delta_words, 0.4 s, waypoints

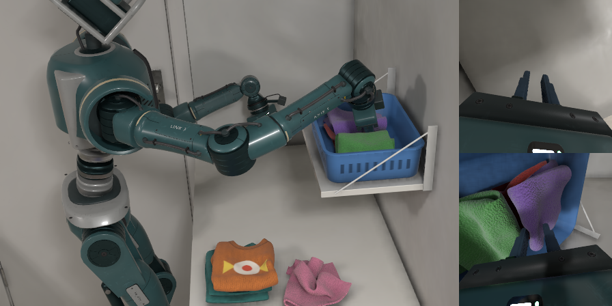R 274 677 1354, 24 78 58, -3 -59 80, 30. L 69 977 1833, 31 93 -20, -55 0 -84, 24. Base. Camera 1845, -4 48 88, 100 8 0

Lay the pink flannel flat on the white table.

R left 9 up 55 near 16 tipnear 11 tipright 2 open 1 L right 0 B500500500
